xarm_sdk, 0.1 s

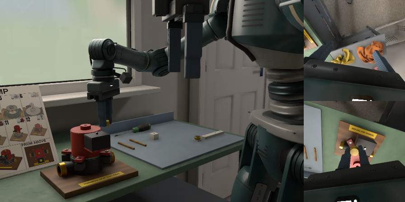R 478 -137 182, -2 -1 -100, 46 89 -1, 23. L 345 282 365, 0 0 -100, 0 100 0, 110. Base. Camera 451 739 393, -12 -98 -17, -99 13 0
right.set_servo_cartesian([477.9, -136.6, 182.4, -179.2, -0.7, 152.4])
right.set_gripper_position(174)
left.set_servo_cartesian([345.4, 282.4, 364.8, 180.0, 0.0, -180.0])
left.set_gripper_position(850)
base.move(0.0, 0.0, 0.0)

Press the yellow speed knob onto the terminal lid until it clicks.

right.set_servo_cartesian([500.0, -116.7, 176.4, -179.5, -0.4, 152.4])
right.set_gripper_position(111)
left.set_servo_cartesian([345.2, 282.3, 364.8, 180.0, 0.0, -180.0])
base.move(-0.3, 0.1, 0.0)
